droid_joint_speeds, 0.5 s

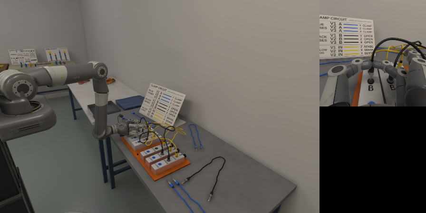R joints -16 85 -2 106 66 -120 137, 680 40 972, 99 -15 -2, -15 -99 0, 0, tips 0 -14 158, 30 97 176, 0 8 161, -30 95 176. Torso joints 991. Base. Camera 68 -924 1619, 58 71 -41, 78 -62 3

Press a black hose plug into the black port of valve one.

[-0.01, 0.01, 0.02, 0.04, 0.06, -0.09, 0.06, 1.00, 0.000, 0.000, 0.000, 0.000, 0.000, 0.000, 0.000, 0.000, 0.000, 0.000, 0.000, 0.000, 0.000, 0.000, 0.000, 0.000]
